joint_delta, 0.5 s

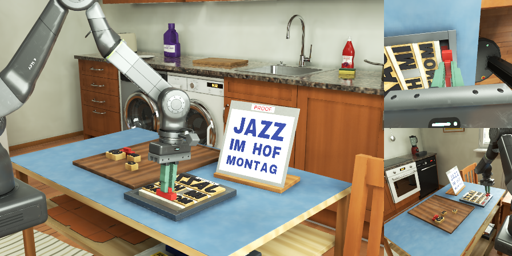R joints 37 46 88 -6 52 57, 394 -356 71, -14 0 -99, -99 0 14, 11. Torso joints 462. Base. Camera -381 -1232 530, 68 69 -25, 71 -71 -1

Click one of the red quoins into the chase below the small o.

R500525500498476503490 B500500500
